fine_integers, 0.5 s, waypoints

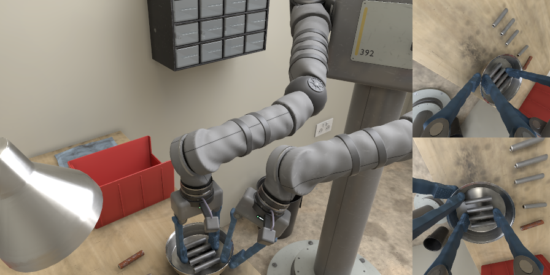R 679 -249 31, 0 0 -100, 85 -53 0, 60. L 674 -172 38, 25 -36 -90, 10 -91 39, 4. Camera 1140 42 641, -74 -43 -51, -50 87 -1
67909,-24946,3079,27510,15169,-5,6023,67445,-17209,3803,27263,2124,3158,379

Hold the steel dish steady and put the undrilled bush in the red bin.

67465,-27825,9939,27458,15252,8,5039,67384,-17170,3819,27216,2166,3104,0
